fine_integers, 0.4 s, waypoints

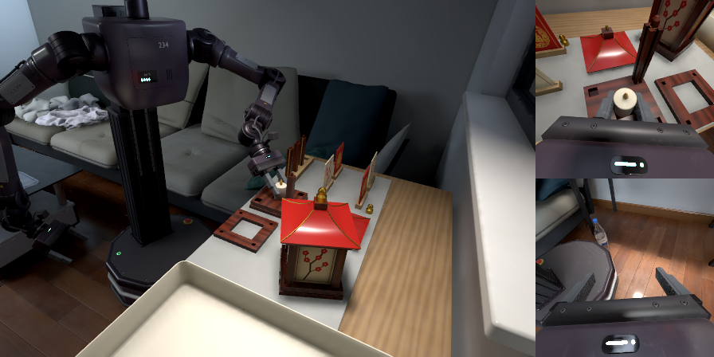R 102 -365 523, 58 58 -57, 71 -71 0, 110. L 620 120 825, 79 -6 -61, -8 -100 0, 36. Base. Camera 1162 -515 1338, -60 63 -50, 70 71 5
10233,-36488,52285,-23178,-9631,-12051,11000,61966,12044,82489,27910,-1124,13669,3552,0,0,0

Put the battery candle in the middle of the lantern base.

10232,-36504,52272,-23183,-9638,-12052,11000,61926,12100,82472,27903,-1120,13687,5048,-6,-30,3
